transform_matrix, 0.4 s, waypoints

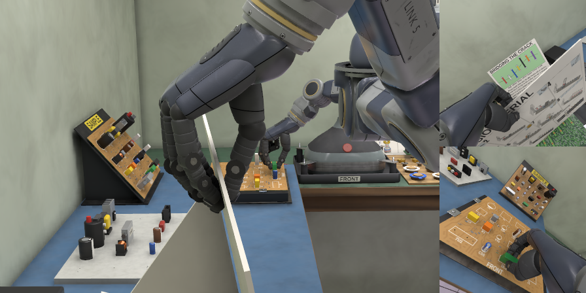R 418 -542 61, 6 3 -100, 97 24 6, 6, tips 15 35 124, 23 56 126, 6 57 125, -10 43 56, -22 42 51. L 169 716 377, -3 -10 -99, -97 -24 5, 0, tips 16 -39 124, 22 -52 125, 5 -50 124, -12 -48 122, -28 -50 109. Base. Camera 7 1209 531, 30 -93 -22, -95 -30 -3
right matrix: -0.240 0.969 0.056 0.418 0.971 0.238 0.032 -0.542 0.017 0.062 -0.998 0.061; gripper: 0.006; thumb: 0.015 0.035 0.124; index: 0.023 0.056 0.126; middle: 0.006 0.057 0.125; ring: -0.010 0.043 0.056; little: -0.022 0.042 0.051
left matrix: 0.240 -0.970 -0.032 0.169 -0.967 -0.236 -0.097 0.716 0.087 0.054 -0.995 0.377; gripper: 0.000; thumb: 0.016 -0.039 0.124; index: 0.022 -0.052 0.125; middle: 0.005 -0.050 0.124; ring: -0.012 -0.048 0.122; little: -0.028 -0.050 0.109
base: 0.000 0.000 0.000

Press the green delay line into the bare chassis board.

right matrix: -0.241 0.969 0.053 0.418 0.970 0.239 0.033 -0.542 0.019 0.059 -0.998 0.053; gripper: 0.000; thumb: 0.018 0.056 0.115; index: 0.022 0.044 0.121; middle: 0.005 0.048 0.121; ring: -0.011 0.042 0.056
left thumb: 0.018 -0.073 0.105; index: 0.019 -0.030 0.113; middle: 0.005 -0.039 0.118; ring: -0.012 -0.046 0.121
